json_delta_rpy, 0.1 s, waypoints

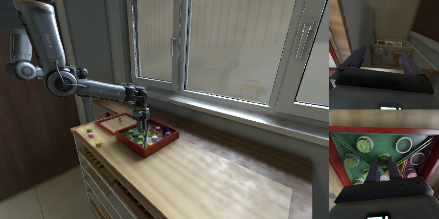R 400 -231 794, 0 -1 -100, 96 29 -1, 25. L 270 359 870, 0 0 -100, 0 100 0, 94. Base. Camera -25 -904 1206, 63 70 -35, 74 -67 1

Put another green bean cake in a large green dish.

{"right": {"position": {"x": 0.0, "y": 0.0, "z": -6.0}, "rotation": {"roll": 0.4, "pitch": 0.1, "yaw": 0.1}, "grip": 0.39}, "left": {"position": {"x": 0.1, "y": 0.1, "z": 0.0}}, "base": {"forward": 0.0, "left": 0.4, "turn_left": 0.0}}
